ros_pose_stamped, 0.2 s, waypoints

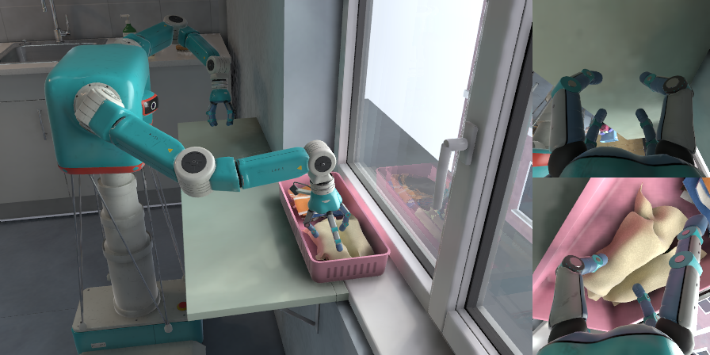R 603 -477 59, 17 1 -99, 99 4 17, 54, tips 0 -34 123, 93 0 112, 0 34 123, -96 0 108. L 371 246 89, -1 -35 -94, 85 49 -19, 69, tips 0 41 123, 42 0 123, 0 -41 123, -41 0 123. Base. Camera 305 -1492 768, 12 88 -47, 99 -14 -1
right_pose: {position: {x: 0.6032, y: -0.4768, z: 0.0587}, orientation: {x: 0.691, y: 0.718, z: 0.060, w: 0.058}}
right_gripper: {position: 0.0539}
right_thumb: {thumb_x: 0.0000, thumb_y: -0.0335, thumb_z: 0.1230}
right_index: {index_x: 0.0927, index_y: 0.0000, index_z: 0.1117}
right_middle: {middle_x: 0.0000, middle_y: 0.0338, middle_z: 0.1233}
right_ring: {ring_x: -0.0960, ring_y: 0.0000, ring_z: 0.1084}
left_pose: {position: {x: 0.3708, y: 0.2456, z: 0.0888}, orientation: {x: 0.478, y: 0.860, z: -0.156, w: 0.083}}
left_gripper: {position: 0.0693}
left_thumb: {thumb_x: 0.0000, thumb_y: 0.0413, thumb_z: 0.1228}
left_index: {index_x: 0.0416, index_y: 0.0000, index_z: 0.1228}
left_middle: {middle_x: 0.0000, middle_y: -0.0414, middle_z: 0.1228}
left_ring: {ring_x: -0.0414, ring_y: 0.0000, ring_z: 0.1231}
base: {forward: 0.0000, left: 0.0000, turn_left: 0.000}

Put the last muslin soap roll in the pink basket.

right_pose: {position: {x: 0.5958, y: -0.4734, z: 0.1055}, orientation: {x: 0.691, y: 0.718, z: 0.063, w: 0.060}}
right_gripper: {position: 0.0540}
right_thumb: {thumb_x: 0.0000, thumb_y: -0.0334, thumb_z: 0.1230}
right_index: {index_x: 0.0938, index_y: 0.0000, index_z: 0.1104}
right_middle: {middle_x: 0.0000, middle_y: 0.0342, middle_z: 0.1232}
right_ring: {ring_x: -0.0963, ring_y: 0.0000, ring_z: 0.1081}
left_pose: {position: {x: 0.3706, y: 0.2457, z: 0.0888}, orientation: {x: 0.478, y: 0.860, z: -0.156, w: 0.083}}
left_gripper: {position: 0.0696}
left_thumb: {thumb_x: 0.0000, thumb_y: 0.0415, thumb_z: 0.1229}
left_index: {index_x: 0.0419, index_y: 0.0000, index_z: 0.1229}
left_middle: {middle_x: 0.0000, middle_y: -0.0416, middle_z: 0.1227}
left_ring: {ring_x: -0.0417, ring_y: 0.0000, ring_z: 0.1231}
base: {forward: -0.0010, left: 0.0000, turn_left: 0.000}
